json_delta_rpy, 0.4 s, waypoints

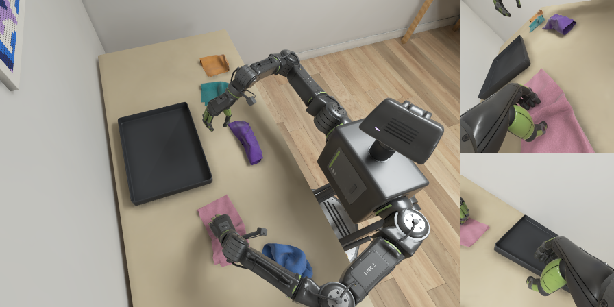R 439 -364 959, 10 14 -98, 100 -1 10, 40, tips 15 19 124, 21 74 125, 4 74 125, -13 75 122, -27 77 109. L 529 -9 795, 1 -3 -100, -7 100 -3, 41, tips 15 -22 124, 21 -77 125, 4 -79 125, -13 -79 122, -28 -81 109. Base. Camera 618 276 1835, -18 -49 -85, -94 33 0

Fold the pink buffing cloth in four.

{"right": {"position": {"x": 0.4, "y": 0.3, "z": -0.1}, "grip": 0.41, "thumb": {"thumb_x": 0.1, "thumb_y": -0.1, "thumb_z": 0.0}, "index": {"index_x": 0.0, "index_y": 0.1, "index_z": 0.0}, "middle": {"middle_x": 0.0, "middle_y": 0.1, "middle_z": 0.0}, "ring": {"ring_x": 0.0, "ring_y": 0.1, "ring_z": 0.0}, "little": {"little_x": -0.1, "little_y": 0.1, "little_z": -0.8}}, "left": {"position": {"x": -0.3, "y": 6.6, "z": -5.9}, "rotation": {"roll": 0.1, "pitch": 0.2, "yaw": 0.0}, "grip": 0.50, "thumb": {"thumb_x": 0.8, "thumb_y": 6.3, "thumb_z": 0.5}, "index": {"index_x": 0.1, "index_y": 1.1, "index_z": 0.0}, "middle": {"middle_x": 0.0, "middle_y": 2.7, "middle_z": 0.0}, "ring": {"ring_x": 0.0, "ring_y": 3.2, "ring_z": 0.0}, "little": {"little_x": 0.0, "little_y": 3.6, "little_z": 0.0}}, "base": {"forward": 0.1, "left": 0.0, "turn_left": 0.0}}
